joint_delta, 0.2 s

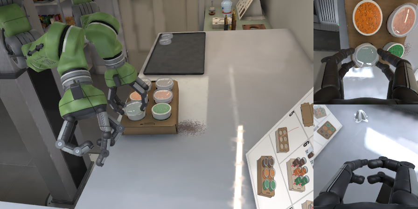R joints 36 -31 51 93 138 84 -91, 410 -529 181, 35 -61 -71, -87 -50 0, 0, tips 0 0 147, 18 11 108, -18 11 108, -18 -11 108. L joints -58 16 21 66 129 122 19, 381 -207 81, 17 2 -98, 98 9 17, 52, tips 19 34 146, 18 -34 146, -18 -34 146, -18 34 146. Torso joints 832. Base. Camera 618 -856 545, -20 80 -56, 98 17 -9

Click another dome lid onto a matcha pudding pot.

R500499500501500500500500t500500500i500500500m500500500r500500500 L510513495486510501492485t500493499i500512498m500512498r500488498 B500500500
